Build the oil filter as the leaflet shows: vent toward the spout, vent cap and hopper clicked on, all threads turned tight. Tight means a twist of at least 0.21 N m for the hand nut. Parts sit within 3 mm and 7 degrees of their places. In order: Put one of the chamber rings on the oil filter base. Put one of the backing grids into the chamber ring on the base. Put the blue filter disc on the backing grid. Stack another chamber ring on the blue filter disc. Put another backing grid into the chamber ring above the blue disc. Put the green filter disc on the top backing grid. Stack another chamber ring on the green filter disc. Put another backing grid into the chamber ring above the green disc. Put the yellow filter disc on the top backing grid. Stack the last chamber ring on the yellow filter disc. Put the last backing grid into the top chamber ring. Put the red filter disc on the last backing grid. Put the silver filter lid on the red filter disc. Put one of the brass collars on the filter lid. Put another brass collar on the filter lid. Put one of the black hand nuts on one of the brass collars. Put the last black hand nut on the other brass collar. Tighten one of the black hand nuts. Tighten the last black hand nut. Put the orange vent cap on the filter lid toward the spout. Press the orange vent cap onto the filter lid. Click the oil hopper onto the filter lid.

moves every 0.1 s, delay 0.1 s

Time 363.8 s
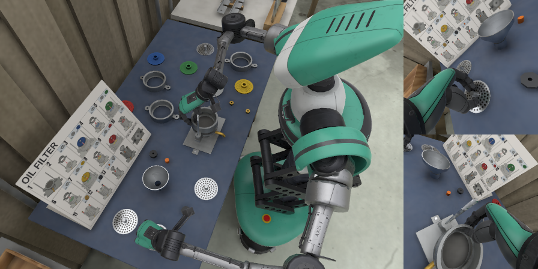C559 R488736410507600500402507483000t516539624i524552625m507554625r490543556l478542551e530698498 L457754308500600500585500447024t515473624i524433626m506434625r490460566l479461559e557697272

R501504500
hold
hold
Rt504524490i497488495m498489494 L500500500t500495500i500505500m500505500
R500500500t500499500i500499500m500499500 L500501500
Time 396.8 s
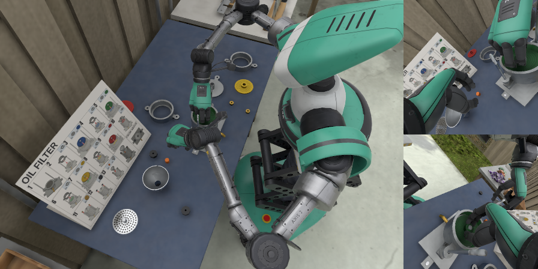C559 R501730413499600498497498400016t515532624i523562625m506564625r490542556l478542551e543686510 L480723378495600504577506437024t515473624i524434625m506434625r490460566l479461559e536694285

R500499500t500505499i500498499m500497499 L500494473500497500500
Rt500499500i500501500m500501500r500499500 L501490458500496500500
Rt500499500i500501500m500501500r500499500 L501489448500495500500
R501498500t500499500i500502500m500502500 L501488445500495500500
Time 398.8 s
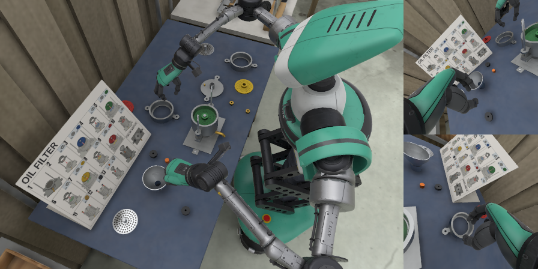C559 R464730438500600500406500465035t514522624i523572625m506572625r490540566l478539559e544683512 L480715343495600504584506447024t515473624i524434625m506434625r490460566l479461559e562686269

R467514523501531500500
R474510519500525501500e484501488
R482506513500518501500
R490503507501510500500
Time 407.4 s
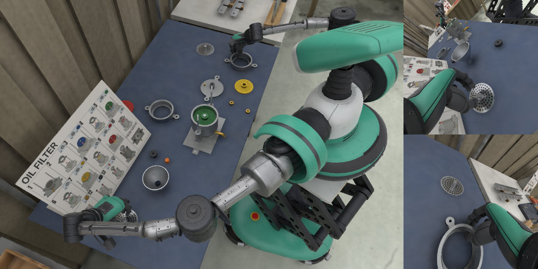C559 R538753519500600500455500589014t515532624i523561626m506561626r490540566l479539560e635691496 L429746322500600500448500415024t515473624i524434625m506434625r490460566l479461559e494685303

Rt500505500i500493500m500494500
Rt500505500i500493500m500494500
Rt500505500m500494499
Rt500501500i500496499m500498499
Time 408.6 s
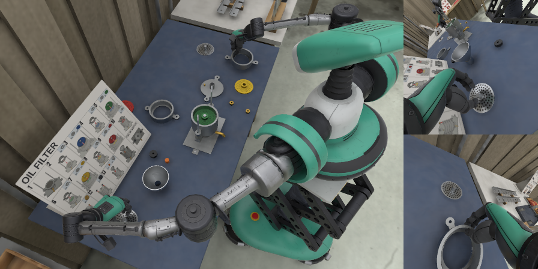C559 R537744516500600500452500588000t515538624i525551625m506552625r490540561l479540555e635688496 L429746322500600500448500415024t515473624i524434625m506434625r490460566l479461559e494685303

R482460461499485499500
R480464457499483499500r500501498l500501498 L500499500
R479467455499483499500
R479468453499483500500e480487499
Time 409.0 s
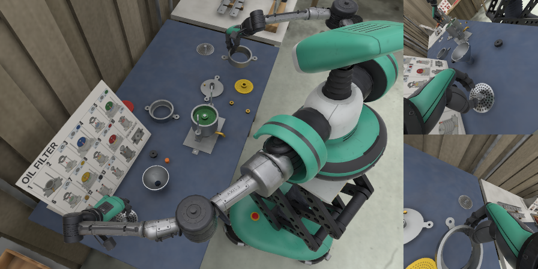C559 R529728500501600500434501575000t515538624i525551626m506552625r490540558l479541553e632683497 L429746322500600500448500415024t515473624i524434625m506434625r490460566l479461559e494685303

R478469453498483500500m498480488r500501499l500501498e478486498
R479469453498482499500e475487497
R479470453499482499500e473488496
R479470453499483499500r499501499e471488494
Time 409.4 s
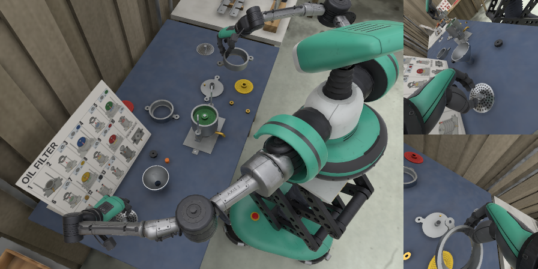C559 R521715479502600499417503556000t515538624i525551625m507552625r490541557l478542551e622678496 L429746322500600500448500415024t515473624i524434625m506434625r490460566l479461559e494685303

R478469453499483499500e470487492
R479470453499482499500e469487490
R479472452499482499500e468488488
R478474451499482499500e467488485
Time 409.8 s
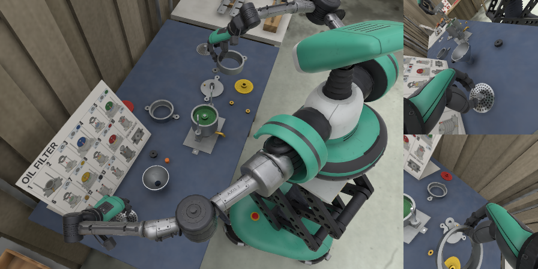C559 R512703459504600499406504533000t515538624i525551625m507552625r490542556l478542551e609672493 L429746322500600500448500415024t515473624i524434625m506434625r490460566l479461559e494685303

R477476450499481500500e466489482
R477478449499481500500e465491479
R478482449499481499500e465491476
R477486448499481499500t508544472r500501499
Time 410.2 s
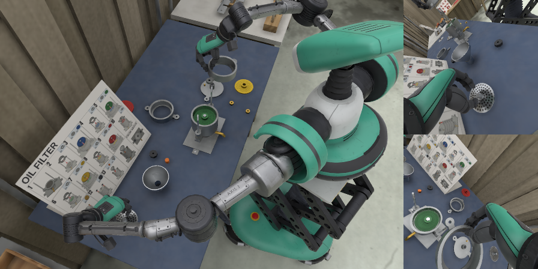C559 R502693437506600500400506505000t515538624i525551625m507552625r490542556l478542551e594667485 L429746322500600500448500415024t515473624i524434625m506434625r490460566l479461559e494685303

R476490447499480500500
R478498449500481500500
R480508454500483499500e472501470
R485515466500488500500e483498479
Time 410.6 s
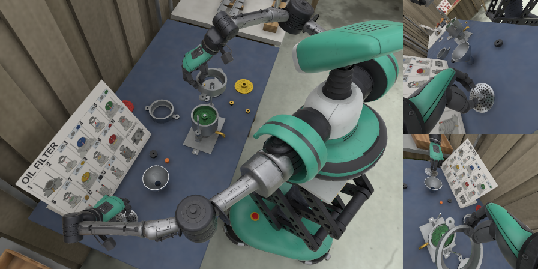C559 R492691415507600502403508477000t516538624i525551626m507552625r490543556l478542550e579666472 L429746322500600500448500415024t515473624i524434625m506434625r490460566l479461559e494685303

R492518482500494500500e496495492
R498514495e502495500
R501507501e502499502
Re502500502
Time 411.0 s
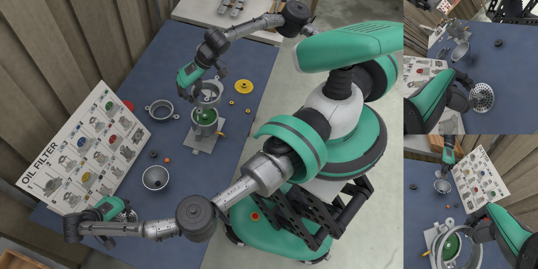C559 R489698408508600503405508469000t516538624i525551626m507552625r490543556l478542550e575664466 L429746322500600500448500415024t515473624i524434625m506434625r490460566l479461559e494685303

hold
R500500500500500500500
R499501499i492477487
R499503499501501499500e499496497
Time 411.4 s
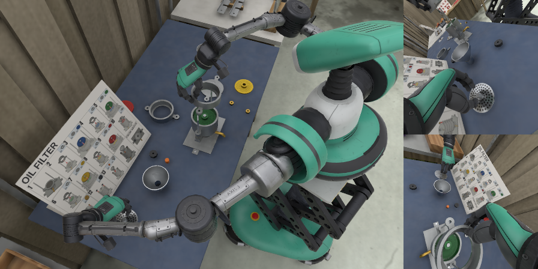C559 R489698408507600503405508469000t516538624i525551626m507552625r490543556l478542550e575664467 L429746322500600500448500415024t515473624i524434625m506434625r490460566l479461559e494685303

R498505499502502499500e499491495
R498505500502502499500e498490494
R499503500502501499500e499494496
Re499498498
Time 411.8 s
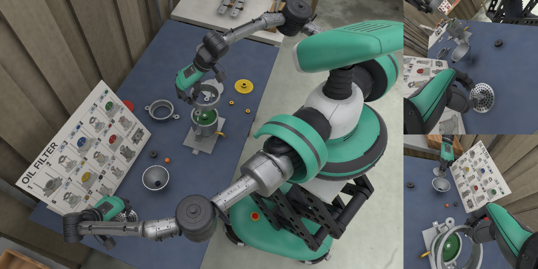C559 R488701408509599505405510471000t516538624i524551625m507552625r490543556l478542550e575662465 L429746322500600500448500415024t515473624i524434625m506434625r490460566l479461559e494684303

R500499500
R500499500
hold
hold
Re502493499
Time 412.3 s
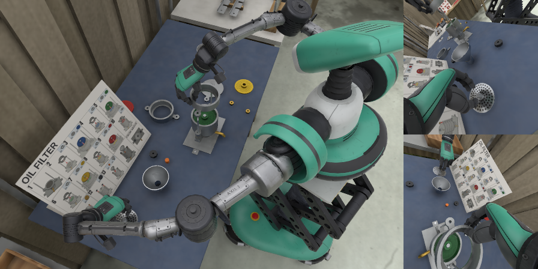C559 R488701408509599505405510471000t516538624i524551625m507552625r490543556l478542550e575661465 L429746322500600500448500415024t515473624i524434625m506434625r490460566l479461559e494685303

R500501500
R500503500e502493499
R501506500e501497500
R501506500
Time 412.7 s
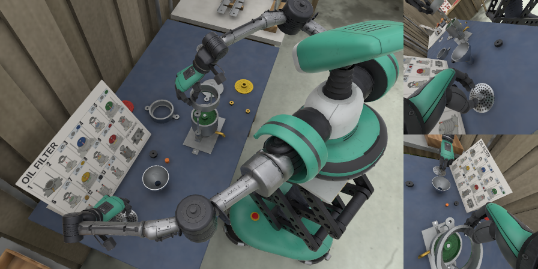C559 R488702408509599505405510471000t516538624i524551625m507552625r490543556l478542550e575659464 L429746322500600500448500415024t515473624i524434625m506434625r490460566l479461559e494685303

R500504500
hold
hold
hold
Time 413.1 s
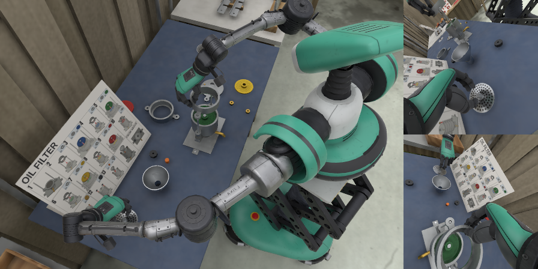C559 R488704408509599505405510471000t516538624i524551625m507552625r490543556l478542550e575660465 L429746322500600500448500415024t515473624i524434625m506434625r490460566l479461559e494685303

R500505500500500499500
R500511500
R500516500
R500518500
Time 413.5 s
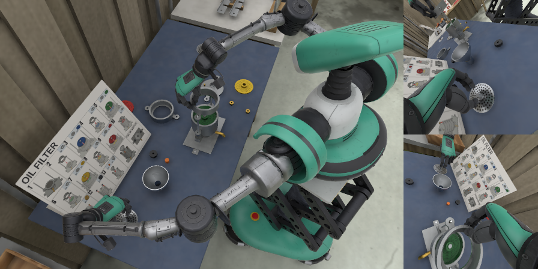C559 R488707408510599505405511471000t516538624i524551625m507552625r490543556l478542550e575661465 L429746322500600500448500415024t515473624i524434625m506434625r490460566l479461559e494685303

R500517500
R500512499t508544471m498481488
R500506500
R500502500
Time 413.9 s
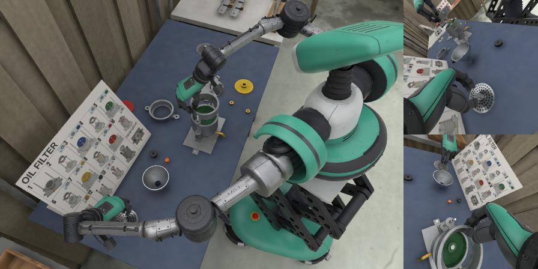C559 R488714408510599505405511471000t516538624i524551625m506552625r490543556l478542550e574664466 L429746322500600500448500415024t515473624i524434625m506434625r490460566l479461559e494685303

hold
hold
R500508500500500501500 L500510500
R500518500 L500519499
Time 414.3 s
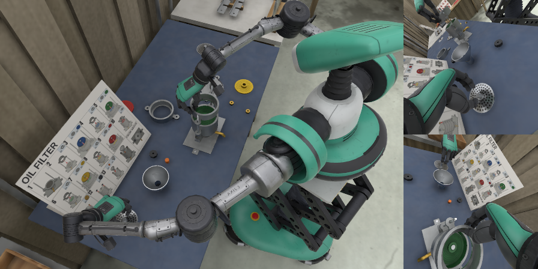C559 R488714408509599505405511471000t515538624i524551625m506552625r490543556l478542550e574664466 L429747322500600500448500415024t515473624i524434625m506434625r490460566l479461559e494685303

R500521500501500502500e500515504 L501519499
R500517500 L500513500
R500512500 L500507500
R501509500
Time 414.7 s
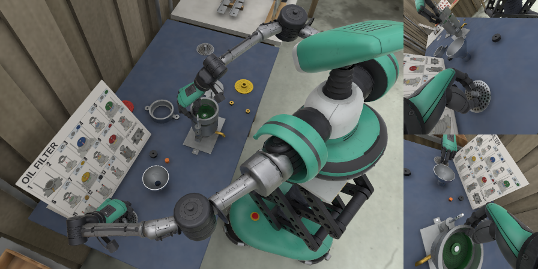C559 R488723408507600506405509471000t515538624i524551625m506552625r490543556l478542550e574669467 L429754322500600500447500415024t515473624i524434625m506434625r490460566l479461559e493687305

R500504500
hold
L501499500
hold
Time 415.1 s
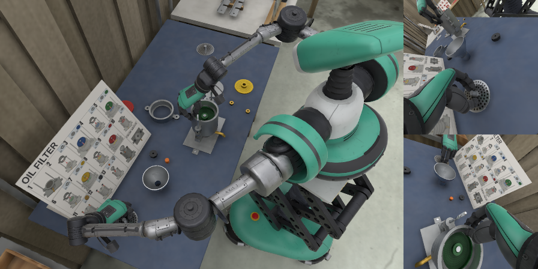C559 R488724408507600506405508471000t515538624i524551625m506552625r490543556l478542550e574670467 L429754322500600500448500415024t515473624i524434625m506434625r490460566l479461559e493687305

hold
R500500500500500500500t506535482i494482491m499485492 L500500500t500497500i500503500m500503500
Rt502513496i498494498m500495498 L500501500t500495500i500505500m500505500
Rt500499500i500501500m499500500 Lt500495500
Ri499501500m499501500 Lt500496500i500505500m500505500
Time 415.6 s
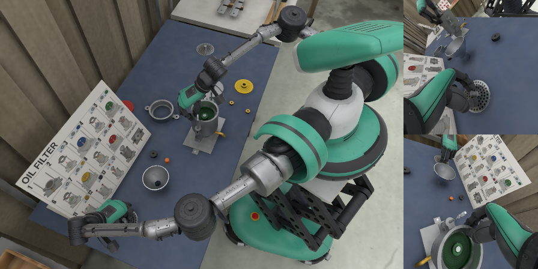C559 R488724408507600506405508471000t516537624i525551626m507552625r490543556l478542550e574670467 L429754322500600500448500415019t515470624i524436625m506436625r490460566l479461559e493687305

R501499500t500499499i500502499m499502499 Lt500496500i500505500m500505500
R501496501t500499499i500502499m500502499 Lt500496500i500505500m500505500
R500486501t500496500i500507500m500506500r500499501l500499501 L500499500t500496500i500505500m500505500
R502474502t500490500i500514500m500512500r500499502l501497503 Lt500501500i500506500m500501500
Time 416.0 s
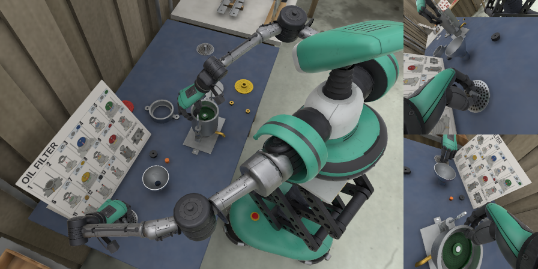C559 R488724408507600506405508471004t515535624i525554625m505555625r490543556l478542550e574670467 L429755322500600500448500415009t515466625i524442626m506442625r490460566l479461559e493687305

R509462510499502501500t500486500i500517500m501516500r500499505l500499504 Lt500496499i499502499m500502499
R518454522499503501500t500489500i499513500m501513500r500499504l500499503 Lt501491497i499503498m500503498r500500498l500500498
R527455534499504501500r500499507l501500506e531479526 Lt501488496m500504498r500500497l501500497
R534462542499505501500r500499505 Lt501491497m500503498
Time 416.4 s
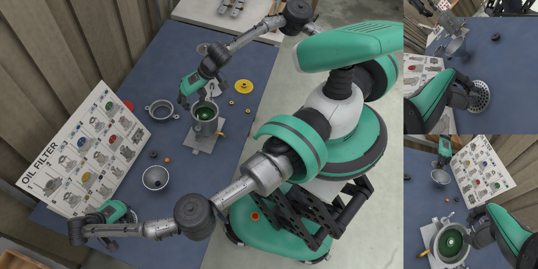C559 R493707415506600505404507474035t515522624i524572625m506571625r490541560l478540554e583662475 L429755321500600500448500415007t515465624i524443625m506443625r490460565l478461558e493687305

R539474546499505501500r500499505 Lr500500497l501499497
R543487548499504500500r500500502l500500502 L500496500i499505498r500500497
R545504548500503500500e555510532 L500486500l500500498
R545519546500503500500e558515528 L502472502r500500497l500500498
